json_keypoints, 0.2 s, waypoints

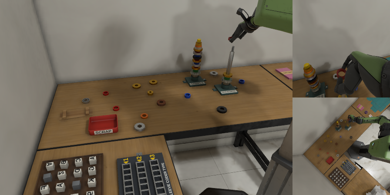R 434 -350 286, 46 20 -86, 44 -90 3, 17, tips 18 24 107, 17 67 108, 6 45 63, -10 43 56. Base. Camera -197 674 704, 66 -50 -56, -61 -79 -2
{"arm": {"points": [378.3, -373.9, 389.3, 426.0, -333.3, 285.3, 442.1, -366.4, 286.3], "thumb": [17.8, 24.3, 106.7], "index": [17.2, 67.3, 107.9], "middle": [6.5, 45.0, 62.7], "ring": [-9.9, 42.7, 55.7]}, "base": [0.0, 0.0, 0.000]}

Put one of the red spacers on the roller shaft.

{"arm": {"points": [365.7, -378.9, 375.2, 416.5, -343.0, 272.1, 426.0, -362.5, 272.2], "thumb": [17.0, 26.3, 105.9], "index": [18.2, 60.7, 105.2], "middle": [6.5, 45.1, 63.2], "ring": [-9.9, 42.7, 55.6]}}
